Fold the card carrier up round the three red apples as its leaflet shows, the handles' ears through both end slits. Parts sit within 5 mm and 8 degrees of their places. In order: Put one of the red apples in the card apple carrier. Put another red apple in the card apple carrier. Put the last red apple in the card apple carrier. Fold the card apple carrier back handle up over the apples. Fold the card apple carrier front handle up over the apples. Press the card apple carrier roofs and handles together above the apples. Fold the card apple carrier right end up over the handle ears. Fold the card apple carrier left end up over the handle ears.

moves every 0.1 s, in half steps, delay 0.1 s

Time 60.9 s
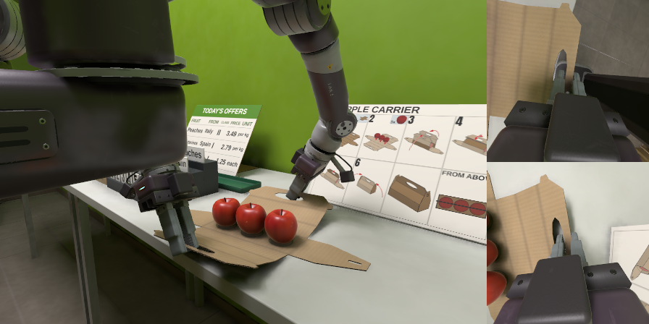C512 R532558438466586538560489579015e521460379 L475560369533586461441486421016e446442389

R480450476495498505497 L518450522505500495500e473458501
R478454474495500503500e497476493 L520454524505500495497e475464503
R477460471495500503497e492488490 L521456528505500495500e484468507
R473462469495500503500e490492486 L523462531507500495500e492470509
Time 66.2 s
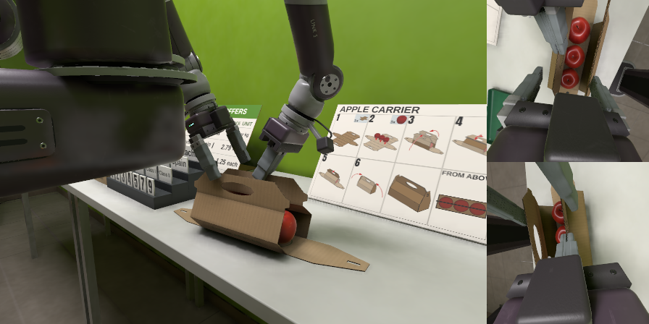C512 R509541408452585519559516579001e511437365 L492539411535593488441512421094e443424402

R503490505507498493500 L491524504502498533500
R505486505514498490500 L491526504506498534500
R505486505517498487500 L491526506513498531500
R504490503514500488521 L495522507516500525500
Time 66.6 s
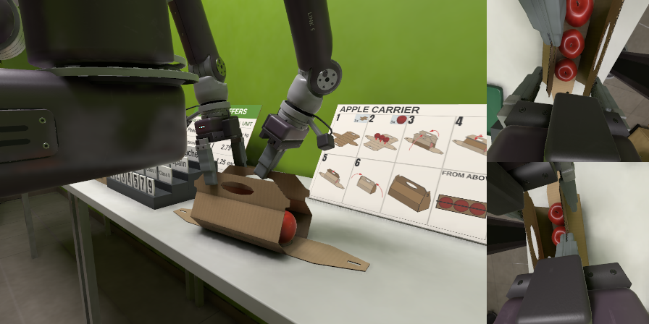C512 R510539409457586526560506580001e509434363 L490544412513599490440500420094e455423404

R500494500 L497516506515500517500
L497510506510498510500
hold
L498500502502500500500
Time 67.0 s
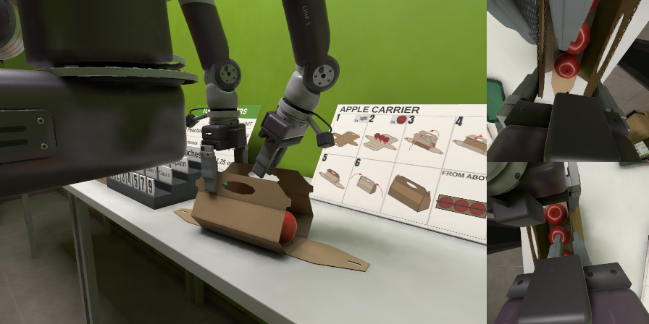C512 R511538409460587530560501580022e508433361 L490547413501600498440499420094e461427402

hold
R498498500500500498500
hold
hold
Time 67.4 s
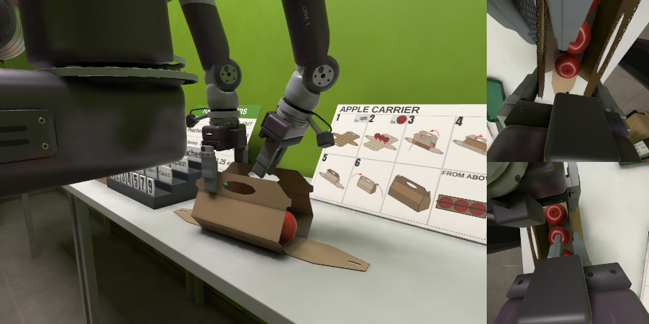C512 R511538410460587530560500580022e507432361 L490547413501600499440500420094e461427402

hold
hold
hold
R498498502
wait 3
R514464488 L498510500500502500500
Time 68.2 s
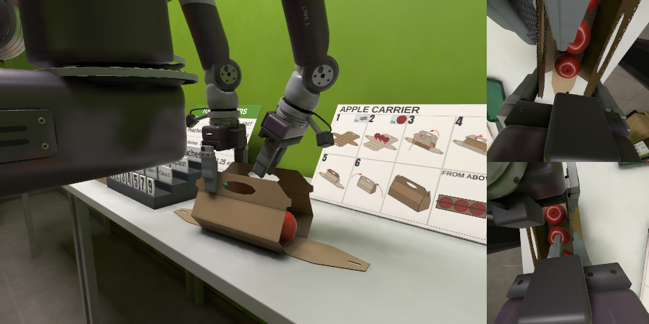C512 R511538410460587530560500580022e507432361 L490547413501600499440500420094e461427402

R533434478498500498500 L498520500
R536448470495500493500 L498520498
R535478464492500490500 L498514498
R546498448488498486500 L498508500500502498500
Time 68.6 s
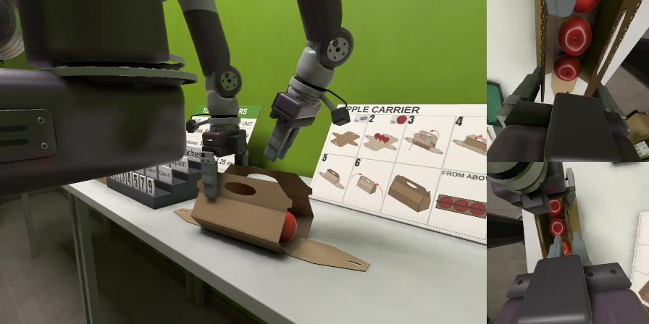C512 R519528403464589527560500580022e508425355 L490551413501600499440500420094e463430403

R560510432485498481536 L498504502500502498490
R565520423484500479500 L498500500500500500490
R563528422482500476500 L498498500500500500490
R560540428482500476500 L498498500500500500490
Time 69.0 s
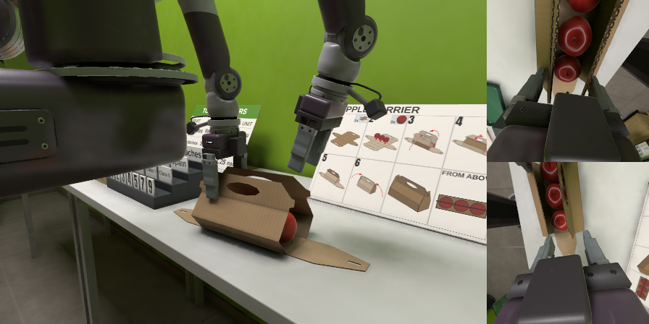C512 R533533388478596517560500580058e511424350 L490551413501600499439500421082e463430403

R557552435482500474500 L498496500500500500490
R554562441480500474500 L498496500500500498490
R550570448482500476500 L498496500500500498490
R540578459485500481500 L498496500500500500490
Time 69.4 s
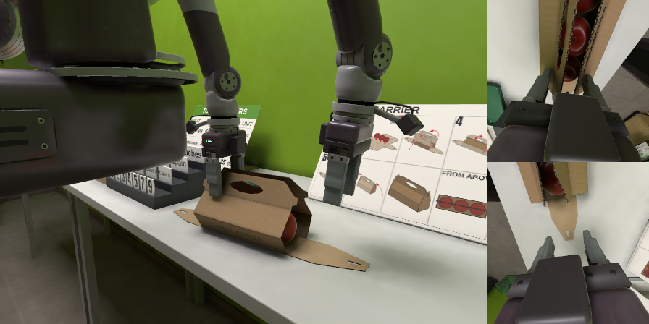C512 R545547375494600504560500580058e517431351 L490551413502600499439500421063e462429403

R533580467491500484500 L498496500500500500490
R522566478 L498496500500500500490
R510548488497500495500 L498496500500500500490
R503526494 L498496500500500500490
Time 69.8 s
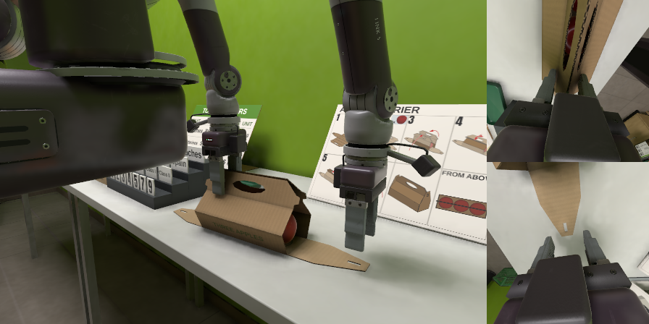C512 R551562370500600499560501580058e523442353 L490550413501600499439500421043e462429402

R498506498500500498500 L498494500500500500490
L498492500500500500490
L498492500500500498490
L498494500500500498490
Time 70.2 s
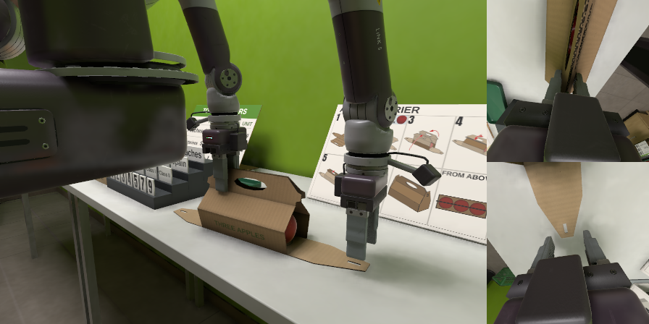C512 R551563369501600499560500580058e523443353 L490549413501600499439500421024e462428402

L498496500500500500490
L498498500500500500491
L498498500500500500493
hold
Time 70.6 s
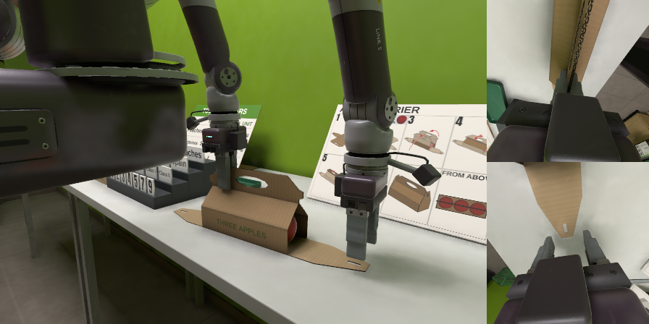C512 R551563369501600499560500580058e523443353 L490548413501600499439500421009e462428402

hold
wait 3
R495516495500502500500 L496498499500500500497
R493530493500504500500 L496496499
R495528495
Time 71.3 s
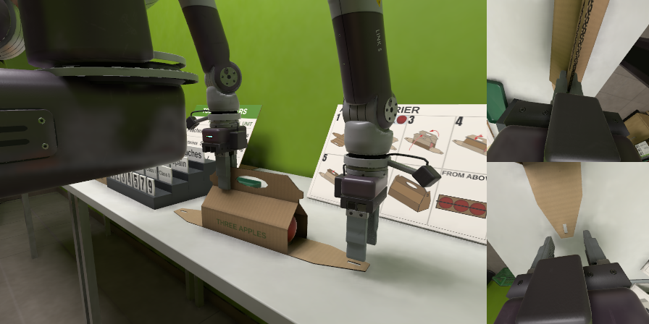C512 R550565369501600499561500579058e524446353 L490548413501600499439500421008e461428402

R496518497
R498510500
R498504500
R496502499
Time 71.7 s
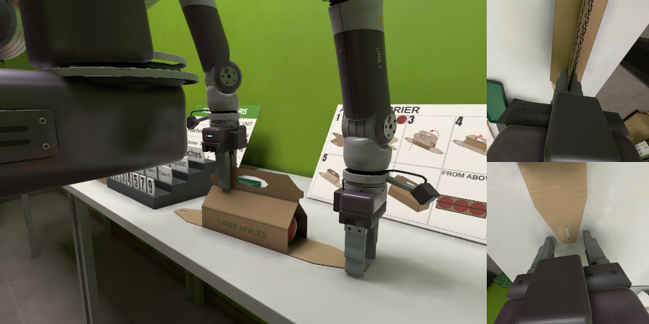C512 R550569368501600499561500579058e525448354 L490548413501600499439500421008e461427402

R496504499500500498494
hold
R498504500500500500496
hold
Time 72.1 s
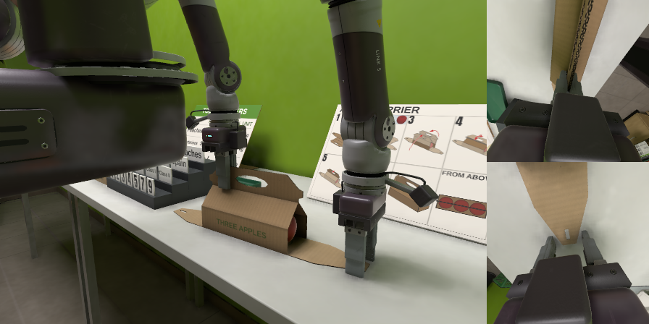C512 R550570368501600499561500579049e525449354 L490548413501600499439500421008e461427402

R498504502500500500494
hold
R498504500500500498494
hold
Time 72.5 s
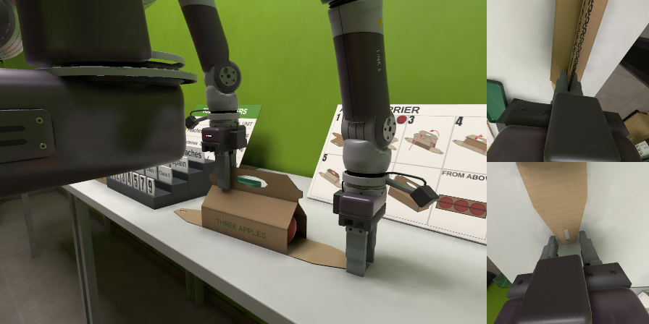C512 R550570368501600499561500579043e525449354 L490548413501600499439500421008e461428402

R498502500
R498496500
R498488502
R495470503
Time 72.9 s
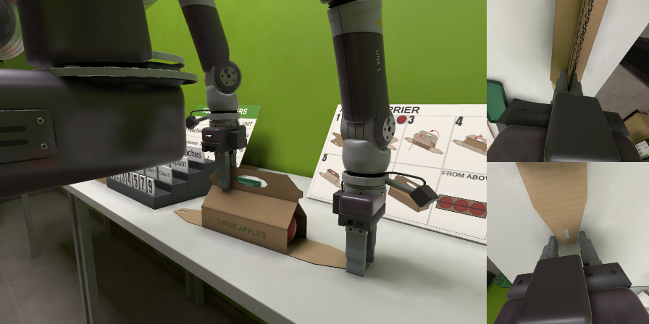C512 R550570368501600499561500579043e525448354 L490548413501600499439500421008e461427402

R491456504
R484448509
R479446514
R472448519500500502504
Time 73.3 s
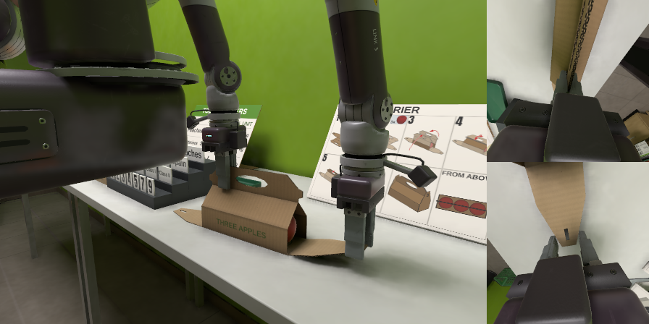C512 R549560370502600499561499579043e521439353 L490548413501600499439500421008e461427402

R467452522
R463458526
R460464529
R456472530
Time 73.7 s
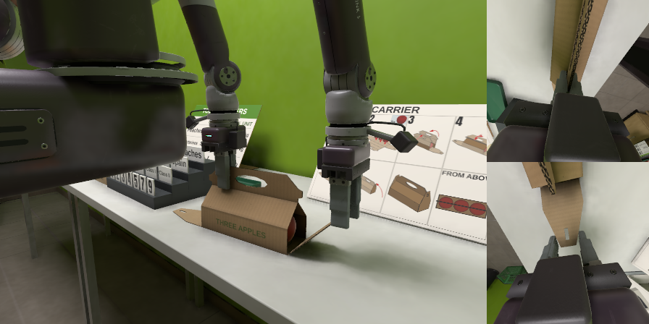C512 R542549375502600498561500579042e514431354 L490548413501600499439500420008e461427402

R456480530502500502504
R463488526502500502504
R472490519500500500490
R484494509500500500500
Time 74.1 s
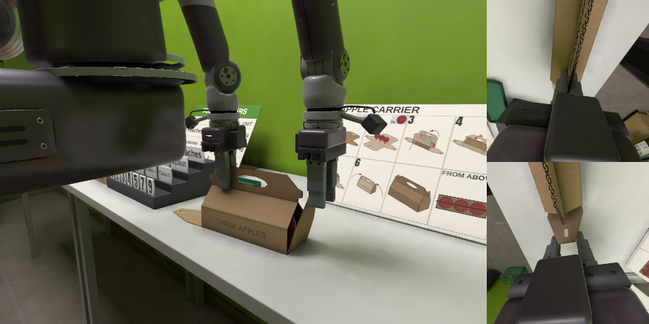C512 R534545381502600499561500579026e508428357 L490548413501600499439500421008e461427402

R494498501500500502510
hold
R498498500
R498498500500500500495
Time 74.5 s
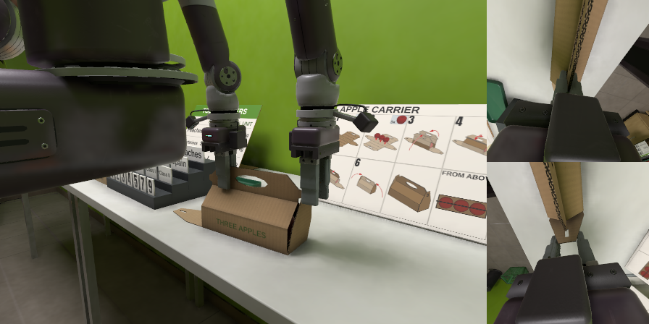C512 R533545381501600498561501579035e508428357 L490548413501600499439500421008e461427402

R494498501
R491498504502500498500
R489498506 L498500498
R489498506500500500500
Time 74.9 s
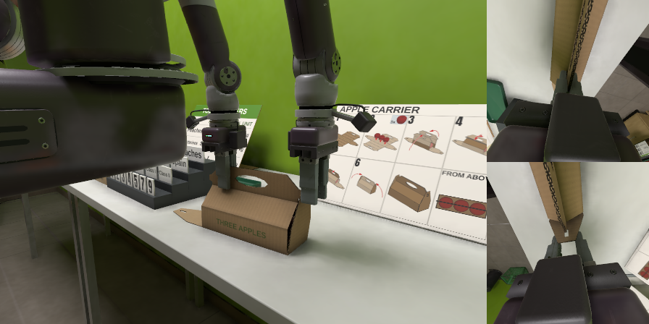C512 R533545382502600499561500579031e507427357 L490548413501600499439500421008e461427402

R489498506
R489498506 L498500500
R489498506
R489498504
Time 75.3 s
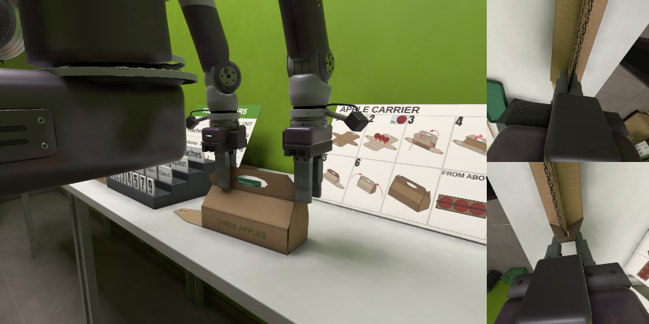C512 R530545384502600499561500579031e506427358 L490548413501600499439500421008e461427402

hold
hold
R496498501 L498500500500500500518
hold
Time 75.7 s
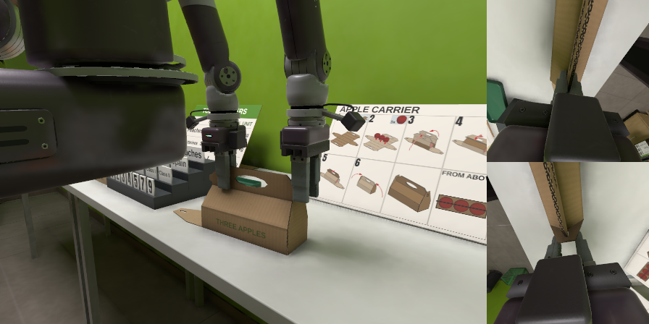C512 R530545384502600499561500579031e506427358 L490548413501600499439500421008e461427402

hold
hold
L496498499500500500532
L486496508
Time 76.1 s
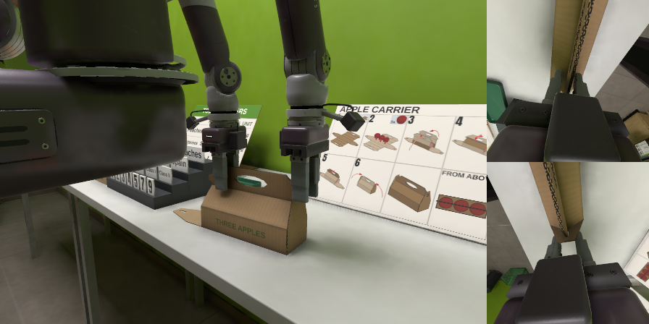C512 R529545384501600499561500579030e506427358 L490548413501600499439500421041e461428402

L472494519502500500500
L453492536502500502500
L436492547504500503500
L429500552505500505500
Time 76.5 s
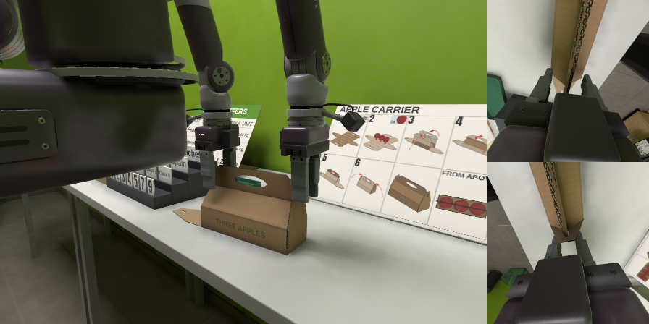C512 R529545384501600499561500579030e506427358 L482547419500600500439500421058e457425407

L429508554506500509500
L431522552508500512500
L434534551512500514500
L443548544510500512500
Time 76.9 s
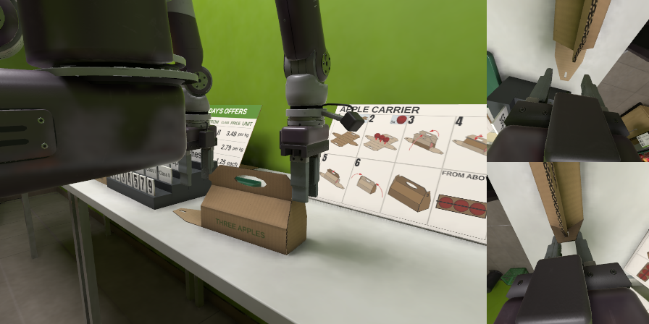C512 R529545384501600499561500579030e506427358 L469550429495600504439500421058e453426414

L453556536507500507500
L467550524
L481534515
L491518506
